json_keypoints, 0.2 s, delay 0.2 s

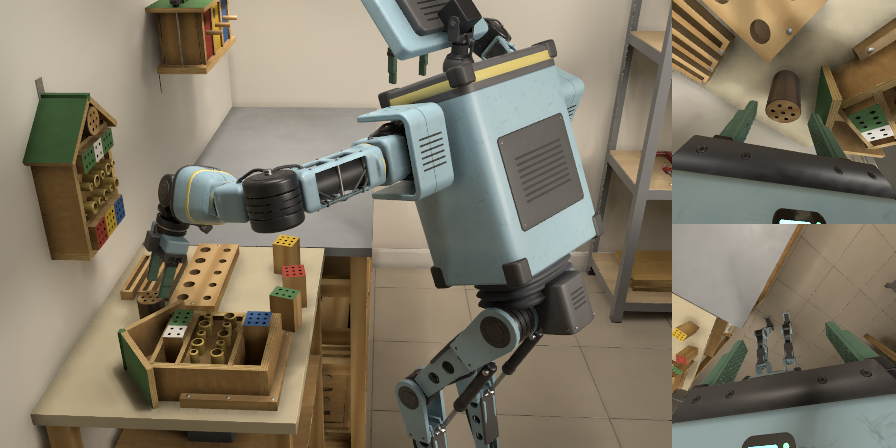R 399 -166 1175, 0 0 -100, 0 -100 0, 110. L 354 666 891, 7 34 -94, -97 23 1, 71. Base. Camera -837 1251 1665, 66 -61 -45, -68 -73 -1
{"right": {"points": [398.6, -165.9, 1294.6, 398.8, -100.8, 1174.7, 398.8, -230.8, 1174.5]}, "left": {"points": [345.1, 625.8, 1003.5, 309.2, 676.9, 891.4, 398.1, 655.7, 890.4]}, "base": [0.0, 0.0, 0.000]}

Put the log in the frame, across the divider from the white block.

{"right": {"points": [398.7, -165.8, 1294.3, 398.8, -100.7, 1174.4, 398.8, -230.7, 1174.3]}, "left": {"points": [346.3, 632.6, 977.7, 310.1, 683.5, 865.6, 399.1, 663.0, 864.7]}}
